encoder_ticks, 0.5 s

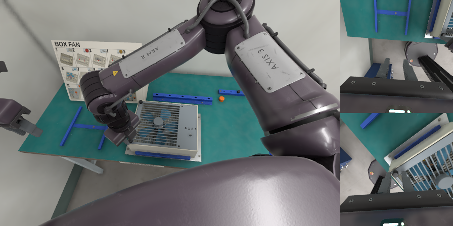R joints 102 1 -110 101 -68 8 -26, 373 57 125, 0 0 -100, 58 -82 0, 25. L joints 149 58 -134 122 -83 27 -60, 397 284 296, 0 0 -100, -42 -91 0, 33. Torso joints 754. Base. Camera 121 -19 650, 50 -17 -85, -32 -95 0
3211,2064,795,3198,1270,2140,1750,25,3738,2708,528,3438,1100,2361,1361,33,754,0,0,2048

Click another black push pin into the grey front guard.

3262,2272,778,3324,1256,2144,1659,25,3739,2709,527,3438,1100,2360,1361,33,754,0,0,2048
